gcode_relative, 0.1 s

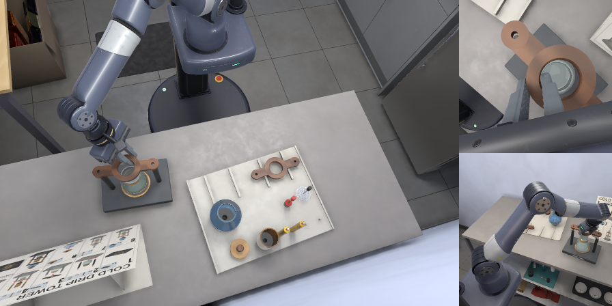R 494 -342 194, 24 33 -92, 81 -58 0, 18. Base. Camera 878 -243 1103, -33 19 -92, 28 95 9

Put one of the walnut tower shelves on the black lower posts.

G91 G1 X0.2 Y0.3 Z-7.3 A0.0 B0.0 C0.0 S0.1
